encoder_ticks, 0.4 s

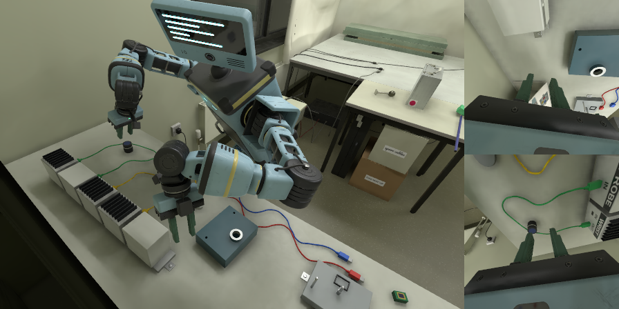R joints 144 10 -100 89 -81 101 -34, 516 -56 170, 14 -32 -94, 94 34 2, 33. L joints 137 68 -91 105 -101 109 -56, 494 461 168, 7 35 -93, -100 -1 -8, 33. Torso joints 332. Base. Camera 614 816 729, -45 -64 -62, -85 52 7
3684,2163,910,3065,1129,3195,1661,33,3604,2823,1010,3246,897,3290,1412,33,332,0,0,2048

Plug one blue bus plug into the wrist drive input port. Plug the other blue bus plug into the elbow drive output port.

3718,2181,864,3071,1214,3196,1813,33,3603,2823,1009,3246,897,3289,1412,33,333,0,0,2048
